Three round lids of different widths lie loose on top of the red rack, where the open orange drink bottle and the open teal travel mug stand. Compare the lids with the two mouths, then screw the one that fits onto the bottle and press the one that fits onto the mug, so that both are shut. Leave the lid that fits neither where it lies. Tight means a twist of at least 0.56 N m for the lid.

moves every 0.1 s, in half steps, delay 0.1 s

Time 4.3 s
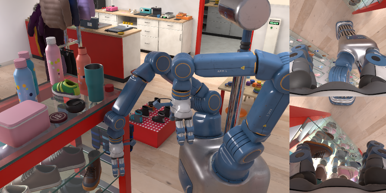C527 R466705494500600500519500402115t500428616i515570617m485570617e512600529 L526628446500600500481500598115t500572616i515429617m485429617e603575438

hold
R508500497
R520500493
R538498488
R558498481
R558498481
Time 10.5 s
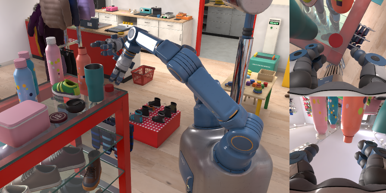C527 R443596576419500442558500419081t500448616i515551617m485551617e558623624 L463624544453588504508500600054t500539616i515463617m485463617e531586478

L470540500
L480528500
L489516500
L496506500
hold
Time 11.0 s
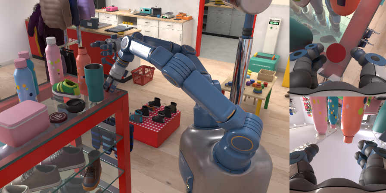C527 R443596576419500442558500419081t500448616i515551617m485551617e558623624 L457632544453588504508500600054t500539616i515463617m485463617e528590480

R500500500
hold
L500502500t500497499i500502500m499502500
Lt500495500i500505500m500504500
Lt500495500
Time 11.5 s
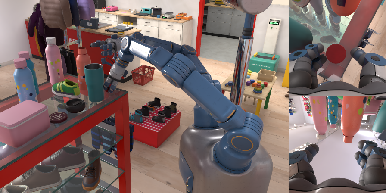C527 R443596576419500442558500419081t500448616i515551617m485551617e558623624 L457632544453588503508500600052t500538616i515463617m485463617e528590480

Lt500495500i500505500m499504500
Lt500495500i500505500m499504500
Lt500495500i500505500m499504500
Lt500495500i500505500m499504500
Lt500495500i500505500m499504500
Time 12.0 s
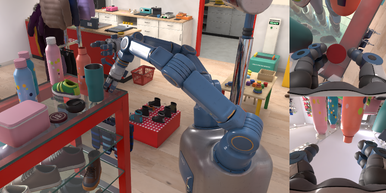C527 R443596576419500442558500419081t500448616i515551617m485551617e558623624 L457632544453588503508500600039t500531616i515470617m486468617e528590480

Lt500497500i500505500m499504501
Lt500501500i500499500m499504501
Lm499504501
Lm499505500
Lt500496499i500503499m499501499
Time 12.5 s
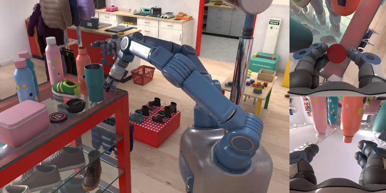C527 R443596576419500442558500419081t500448616i515551617m485551617e558623624 L457632544453588503508500600037t500530616i516471618m486471618e528590480

Lt500493498i500506499m498502499
hold
Lm498503499
hold
Li499505498
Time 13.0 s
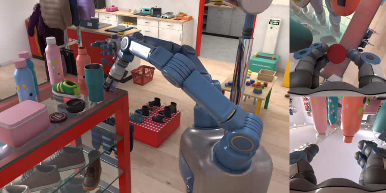C527 R443596576419500442558500419081t500448616i515551617m485551617e558623624 L457632544453588503508500600034t500528616i516472618m486472617e528590480

hold
R500500500 L502500501
R499506493 L506492501
R498512484 L514482497
R497522471 L530466485t500497499i499503499m500502499
R495532456 L544454469500496500500
R494536449 L552446444500494500500
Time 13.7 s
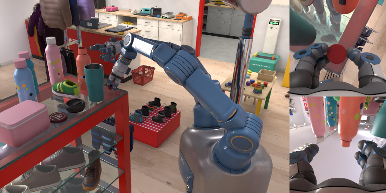C527 R441602570419500442558500419081t500448616i515551617m485551617e557622624 L463626541453588503507500600034t500528616i515472618m485472617e532584475

R495536452 L559444423500492500500i500504499e544448423
R496526463 L559446412500492500500t500496499
R498516480 L555446408500492500500i500505498m501503499
R499506491 L553444407500492500500t500495498
L554444410500492500500
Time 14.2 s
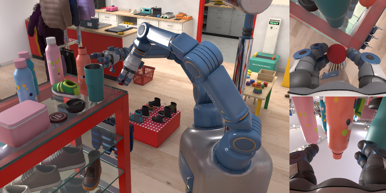C527 R440608561419500442558500419081t500448616i515551617m485551617e554621623 L478610517452588500499500600034t500528616i515472617m486472617e548570453

L552444409499492497500
R502500501 L551444407499494497500
L550444408499494497500
L549444412499494497500
L544452423
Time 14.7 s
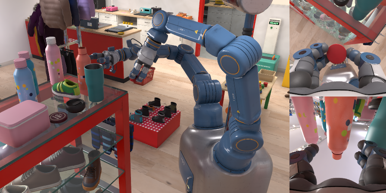C527 R440608561419500442558500419081t500448616i515551617m485551617e554621623 L492595491453588497493500600034t500528616i515472617m486472617e571563439

L535462439500498500500
L524474460500498500500t500497499
L513484475i499504499m501502500
hold
L501498498
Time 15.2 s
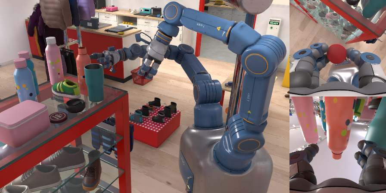C527 R440608562419500442558500419081t500448616i515551617m485551617e554621623 L498589481453588496492500600034t500528616i515472617m486471617e582562436

hold
hold
hold
hold
R490500493
R478502484
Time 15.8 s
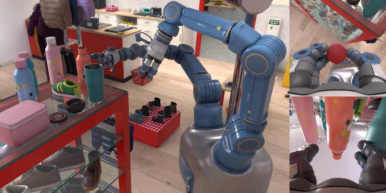C527 R440608562419500442558500419081t500448616i515551617m485551617e553621623 L498589481453588496492500600034t500528616i515472617m486471618e581562436

R461506470
R445508457
R441504455
R446500459
R461500470
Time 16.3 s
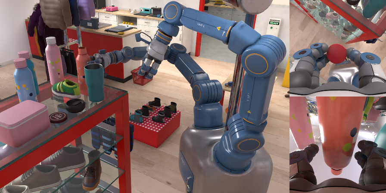C527 R427609552419500441559500419081t500448616i515551617m485551617e538618617 L498589481453588496492500600034t500528616i515472617m486471618e582562436

R479500482
R492498494
hold
hold
hold
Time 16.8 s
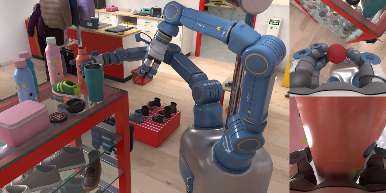C527 R422609549419500442558500419081t500448616i515551617m485551617e535617615 L498589481453588496492500600034t500528616i515472617m486471618e581562436

Rt500503500i500497500m500497500
Rt500505500i500495500m500495500
Rt500505500i500495500m500495500
Rt500505500i500495500m500495500
Rt500505500i500495500m500495500
Rt500505500i500495500m500495500
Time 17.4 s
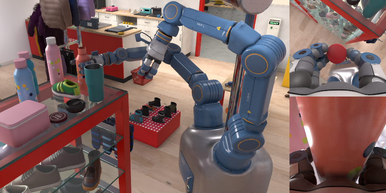C527 R422609549419500442558500419069t500454616i515545617m485545617e535617615 L498589481453588496492500600034t500528616i515472617m486471618e581562436

Rt500505500i500495500m500495500
Rt500505500i500495500m500495500
Rt500505500i500495500m500495500
Rt500505500i500495500m500495500
Rt500505500i500495500m500495500
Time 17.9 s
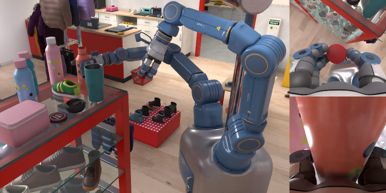C527 R422609548419500442558500419056t500461616i515539617m485539617e535617615 L498589481453588496492500600034t500528616i515472617m486471618e581562436

Rt500505500i500495500m500495500
Rt500505500i500495500m500495500
Rt500505500i500495500m500495500
Rt500505500i500495500m500495500
Rt500505500i500495500m500495500
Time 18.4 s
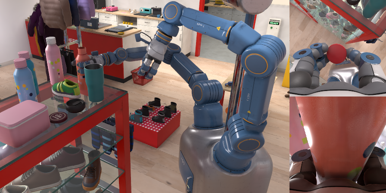C527 R422609548419500442558500419042t500467616i515532617m485532617e535617615 L498589481453588496492500600034t500528616i515472617m486471618e581562436

Rt500505500i500495500m500495500
Rt500500499i500495500m500495500
Rt500509496i500493497m500493497
Rt500519491i500486494m500486494
Rt500526485i500481490m500481490
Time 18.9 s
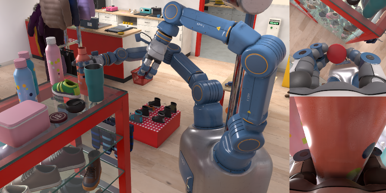C527 R422609548419500442558500419033t500471615i515526616m485526616e535617615 L498589481453588496492500600034t500528616i515472617m486471618e581562436

Ri500483491m500483491
Rt500522487i500484492m500484492
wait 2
R503488499
R507476499500496500500
R533472499500488500500
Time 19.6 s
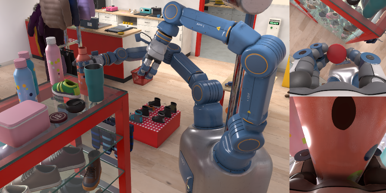C527 R422607548419500441559500419030t500473614i515525615m485525615e535617615 L498589481453588496492500600034t500528616i515472617m486471618e581562436

R565474500500478500500
R596476494500470500500e540542533
R614480484500466500500
R618484468500466500500
R616490454500466500500
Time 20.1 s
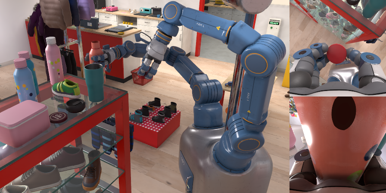C527 R445601546435500424576500435030t500473614i515525615m485525615e546626622 L498589481453588496492500600034t500528616i515472617m486471618e582562436

R607496437500466500500
R600502425500468500500
R590514417500470500500
R582528411500472500500
R570546408500478500500 L499504506
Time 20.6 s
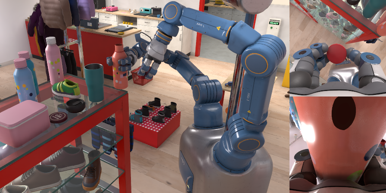C527 R472603526460500408592500460030t500473614i515525615m485525615e546632623 L498589481453588496492500600034t500528616i515472617m486471618e582562436

R560562411500482500500 L495510517498498499500
R549578421500486500500 L491518535
R542588433500490500500 L488526554496500498500t500497500m501503499
R536582448500492500500 L485536570495502496500e433510519
R529568462500494500500 L484540578495500496500e422514530
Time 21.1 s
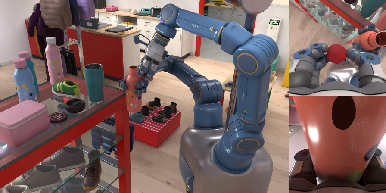C527 R486623504473500404596500473030t500473614i515525615m485525615e539639621 L496594490454589494492502600034t500528616i515472617m486471617e570563440

R520548474 L486538572494500498500
R513530484501498498500 L492530560496500498500
L497524533499500497500
R505502498 L501520509
R503500499502500501500 L503512499
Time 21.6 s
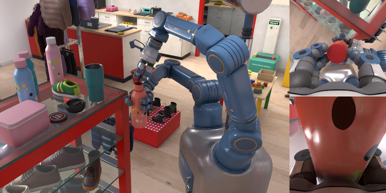C527 R490633499476499403597499476030t500473614i515525615m485525615e537641620 L493603506457590491492506599034t500529617i515472617m486472617e559565447

hold
hold
R499498502
hold
hold
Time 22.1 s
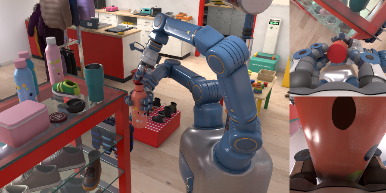C527 R490633499476500403597500476030t500473614i515525615m485525615e537641620 L493604506457590491492506599034t500529617i515472617m486472617e559565446

hold
R503498499 L503498499
hold
hold
L500502500504500502500
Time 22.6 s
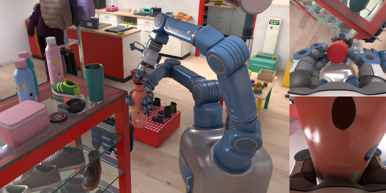C527 R490633499476500403597500476030t500473614i515525615m485525615e537641620 L493604505457590491492506599034t500529617i515472617m486472617e559565446

L500506500507500503500
L500510500507500503500
L500514500
L500520500
L500522500
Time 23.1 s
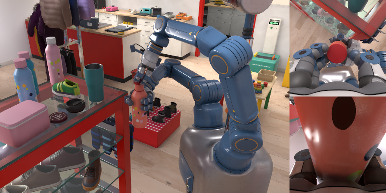C527 R490633498476500403597500476029t500473614i515525615m485525615e537641620 L493607505455589495492501600034t500529617i516472617m487472617e561565445

L502522501
L503522499t500495498m499503499
L501512498t500496498
hold
hold
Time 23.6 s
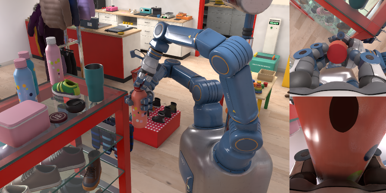C527 R490633498476500403597500476029t500473614i515525615m485525615e537641620 L493611505455589495492501600034t500528616i515472617m486472617e561565444

Lm501502499
Lt500498499i500503499
Lt500499500i500501500m500501500
Lt500501500i500499500m500499500
Lt500501500i500499500
Lt500502500i500498500m500498500
Lt500503500i500497500m500497500
Lt500507500i500494500m500494500
Lt500507500i500494500m500494500
hold
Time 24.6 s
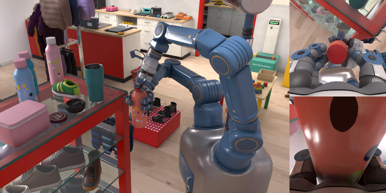C527 R490633499476500403597500476029t500473614i515525615m485525615e537641620 L493611505455589495492501600046t500535616i515466618m486466617e561565444

hold
Lm499499500
L502500501502494494500
L499500502506486485500
L497500501510476472500
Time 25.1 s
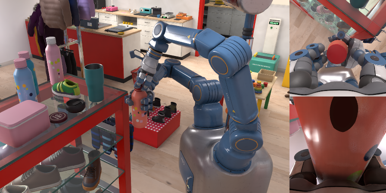C527 R490633499476500403597500476029t500473614i515525615m485525615e537641620 L493611505460592495487500599051t500538616i515464618m485464617e559566445

L496500500512466462500
L496502500514462458500
L497502501514464458500
L498502499509474469500
L500500500506484481500
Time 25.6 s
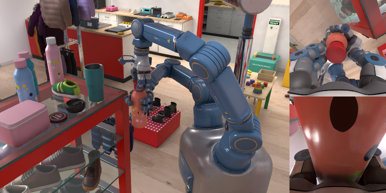C527 R490633499475500403597500475029t500473614i515525615m485525615e538641620 L491612505497600499456500590051t500538616i515464618m485464617e546571451

L503498499504492491500
hold
L502500501
hold
hold
hold
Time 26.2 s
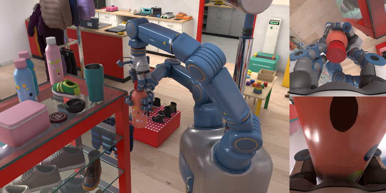C527 R490633499476500403597500476029t500473614i515525615m485525615e537641620 L492612506501600500453500588051t500538616i515464618m485464617e544572451

Lt500495500i500506500m500505500
hold
Lt500495500m500505500
Lt500494500i500506500m500505500
Lt500494500i500506500m500505500
Lt500494500i500506500m500505500
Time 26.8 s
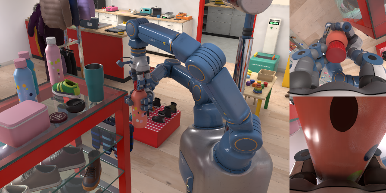C527 R490633499476500403597500476029t500473614i515525615m485525615e537641620 L492612506501600500453500588039t500531616i515470618m485470617e544572451

Lt500494500i500500499m500505500
Lt500499500i500502499m500501500
Lt500490495i500510496m500508497
Lt500482489i500518492m500515493
Rt500522487i500486494 Lt500482489i500518492
Lm501515493
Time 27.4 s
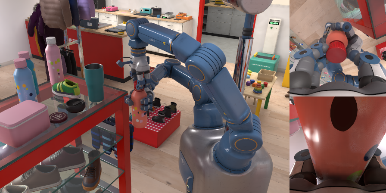C527 R490632499476500403597500476029t500473614i515525615m485525615e537641620 L492612505501600500453500588030t500526615i516473617m484474617e544572451

Lt500484491
hold
hold
L500502500e508494506
L500506500500504500500e512492507
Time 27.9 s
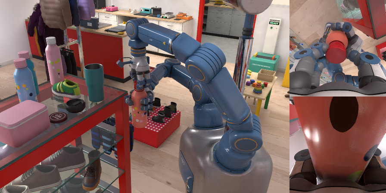C527 R490633499475500403597500475029t500473614i515524615m485525615e538640620 L491612505501600500453500588030t500526615i516473617m484474617e545572452

L502504501500524500500e507496503
L502502501500548500500t500483491i498518492m502516493
L503502499502574501500t500481489i498520491m502518492
L503502499502592501500t500478487i498522489m502519490
L503502499500600500500t500477486i498523489m503520490
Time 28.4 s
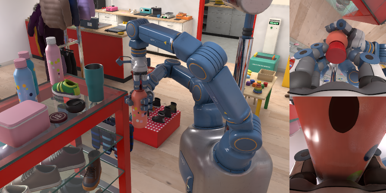C527 R490633499475500403597500475029t500473614i515524615m485525615e538641620 L492612506500600500504500600029t500525615i516473617m483474617e545572451

L503504499501602498500
L503504499501602498500e481514483
L503504499503602499500
L501502498503602499500
L503502499501602498500
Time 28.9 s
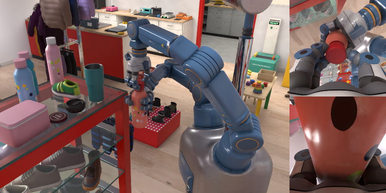C527 R490633499475500403597499475029t500473614i515524616m485525615e538641620 L492612505500600500585500552029t500525615i516473617m483474617e541575448

L503502499501602498500e480518487
L503504499501602498500
L501504498501602498500
L501502498501602498500e479522489
L501502498501602498500
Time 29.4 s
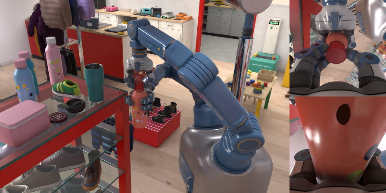C527 R490633499475499403597500475029t500473614i515525616m485524615e538641620 L492613505500600500591500459029t500525615i516473617m483474617e536579445

Rm500486494 L501502498501602498500i497523488m505520490
L500502500501602498500
L500504500501602498500e488510497
L500502500500602500500e497500501
L500502500500602500500e499502502
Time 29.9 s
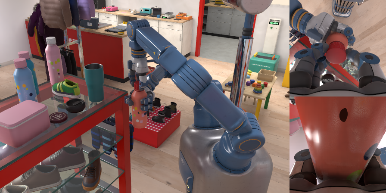C527 R490633499475499403597500475029t500473614i515524616m485524615e538642620 L492613504501600500517500402029t500525615i515473617m484474617e533582443

L500502500500602500500e499502502
L500502500500602500500
L499502502500602500500e495502502
L499504502499602497500e500498504
L501502503500602500500
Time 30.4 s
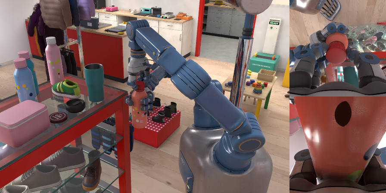C527 R490633499475499403597500475029t500473614i515524616m485524615e538641620 L491613504501600500428501430029t500526615i514473617m483475617e533583444

L501502503500602500500e499500502
L501502503500596500500i502524487m510518490
L503502503500588500500t500478486i506526487m514516491e504498502
L502504505500572500500
L504502506503554499500m522515491
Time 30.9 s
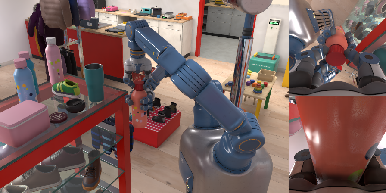C527 R490633499473499404596500473029t500473614i515524616m484524615e539640621 L491613504501600499400501502025t500524614i510472617m472479614e533583445

L504500506503534499500
Lt499481489i501522488m526515491
Lt499482489i495518489m528515490
hold
L507500505500510500500t499481489i492519489m529515490
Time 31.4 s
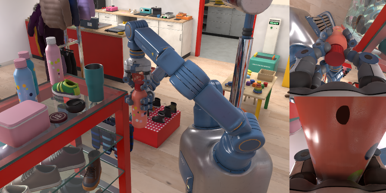C527 R490632499473499404596501473029t500473614i515524616m485524615e539640621 L491613505501600500401501515022t500522613i517477616m472479614e532583444

L507500505500528500500
L505500504500548500500t499481489i491519489m531515489
L505500504500552500500t499481488i491520488m533513489
L505500504503546499500t499481488i492522487
L507500505503532499500t498482489i492524486
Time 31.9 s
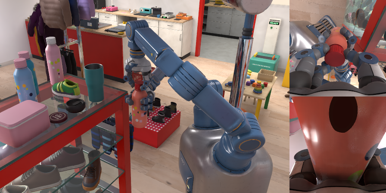C527 R490632499472499404596501472028t500473614i516524615m485524615e539638621 L491613505500600499410501544021t500522614i514473617m469483612e530585444

Lt498482488i493525485
Lt498482488m535509491
Lt498482488i492526484
L506498502503510499500t498482488i491527484m535507492
L506498502503524499500t498482488
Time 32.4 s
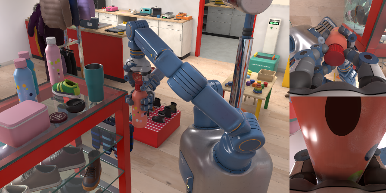C527 R490633499473500404596501473028t500473614i516524615m485524615e539638621 L491613505500600499413501549021t500522613i514472617m470485612e530585444

L506498502503536499500t498482488
L506498502503538499500t498482489i490528483m535506493
L506500502503534499500t498482489m535504494
L506500502503524499500t497482489i491530482
Lt497482489i492531482m535502495
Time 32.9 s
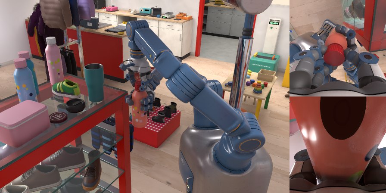C527 R490633499473501404596501473028t500473614i516523615m486524616e539637621 L491613505500600499427501569020t500521613i511469617m470488611e529586444

Lt497483489
Lt497483489i493532481
L506498501503510499500t497482489
L506498502503518499500t497482489
L506498502503528499500t497482489
L506498501503530499500t497482489
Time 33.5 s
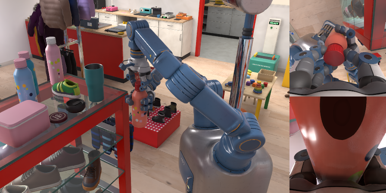C527 R490632499472501404596501472028t500473614i516523615m486524616e539636621 L491613505500600499432501573020t500521613i510468617m470489611e529587444

L504498500503526499500t497482489m535500496
Ri498487494m498486494 L503498499503518497500t497483489i493532482m534498497
Lt497483489
Lt497483489i494534481m533497498
L504498500t497483489i494534480
